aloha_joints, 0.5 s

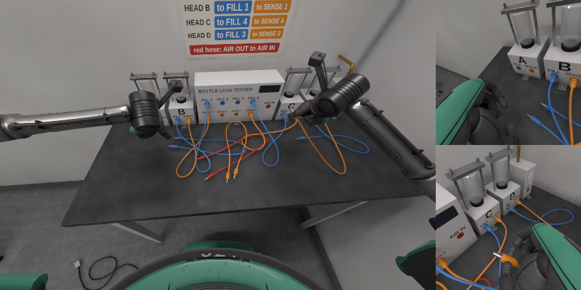R joints 30 52 -24 124 29 -93 112, 513 -259 1011, 41 38 -83, 46 -87 -18, 1, tips 18 35 106, 19 57 108, 7 46 62, -10 43 55, -22 42 51. L joints 87 56 -94 127 43 -97 132, 460 192 979, 22 -15 -96, -57 -82 0, 14, tips 17 -27 107, 17 -67 108, 6 -44 74, -10 -40 66, -21 -39 59. Torso joints 302. Base. Head 0 47. Camera 109 0 1352, 63 0 -78, 0 -100 0
[1.514, 0.970, -1.636, 2.218, 0.753, -1.697, 2.296, 0.14, 0.017, -0.027, 0.107, 0.017, -0.067, 0.108, 0.006, -0.044, 0.074, -0.010, -0.040, 0.066, -0.021, -0.039, 0.059, 0.526, 0.906, -0.425, 2.156, 0.501, -1.628, 1.955, 0.01, 0.018, 0.035, 0.106, 0.019, 0.057, 0.108, 0.007, 0.046, 0.062, -0.010, 0.043, 0.055, -0.022, 0.042, 0.051, 0.302, 0.000, 0.000, 0.000, 0.001, 0.821]

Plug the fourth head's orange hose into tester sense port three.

[1.514, 0.971, -1.635, 2.218, 0.754, -1.697, 2.296, 0.14, 0.017, -0.026, 0.106, 0.017, -0.067, 0.107, 0.006, -0.044, 0.074, -0.010, -0.040, 0.066, -0.021, -0.039, 0.059, 0.699, 0.467, -0.693, 1.833, 0.290, -1.889, 2.284, 0.00, 0.020, 0.044, 0.101, 0.021, 0.046, 0.102, 0.007, 0.046, 0.062, -0.010, 0.043, 0.055, -0.021, 0.042, 0.051, 0.301, 0.000, 0.000, 0.000, 0.001, 0.820]
